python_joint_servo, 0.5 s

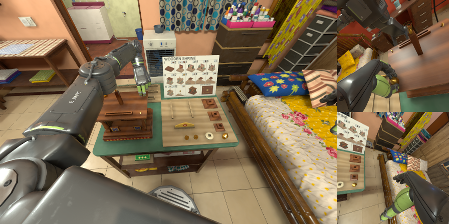R joints 103 73 -68 124 -101 101 -119, 409 -321 1182, 0 0 -100, 96 -26 0, 96, tips 15 -12 123, 21 106 124, 4 106 125, -13 107 122, -28 104 102. L joints 88 25 -96 22 117 -116 -142, 536 324 980, 0 1 -100, 79 61 0, 17, tips 16 -31 124, 24 -63 125, 7 -64 125, -10 -43 56, -22 -42 51. Torso joints 453. Base. Head 18 50. Camera 96 24 1418, 61 20 -77, 31 -95 0
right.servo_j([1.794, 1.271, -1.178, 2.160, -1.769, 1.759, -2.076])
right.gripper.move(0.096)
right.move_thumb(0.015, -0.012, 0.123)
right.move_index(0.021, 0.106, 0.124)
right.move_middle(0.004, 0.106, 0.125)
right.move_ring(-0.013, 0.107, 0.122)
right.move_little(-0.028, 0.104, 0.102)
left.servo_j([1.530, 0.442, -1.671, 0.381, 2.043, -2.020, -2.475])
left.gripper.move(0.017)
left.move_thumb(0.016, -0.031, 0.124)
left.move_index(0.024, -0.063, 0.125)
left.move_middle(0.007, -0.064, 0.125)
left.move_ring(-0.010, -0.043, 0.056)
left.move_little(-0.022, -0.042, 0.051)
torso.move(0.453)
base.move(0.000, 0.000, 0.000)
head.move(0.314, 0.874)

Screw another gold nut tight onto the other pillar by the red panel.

right.servo_j([1.798, 1.270, -1.176, 2.160, -1.765, 1.764, -2.075])
left.servo_j([1.548, 0.654, -1.669, 0.686, 2.221, -1.776, -2.000])
left.gripper.move(0.039)
left.move_thumb(0.016, -0.018, 0.124)
left.move_index(0.024, -0.074, 0.125)
left.move_middle(0.007, -0.073, 0.125)
left.move_ring(-0.010, -0.041, 0.060)
left.move_little(-0.022, -0.041, 0.054)
torso.move(0.452)
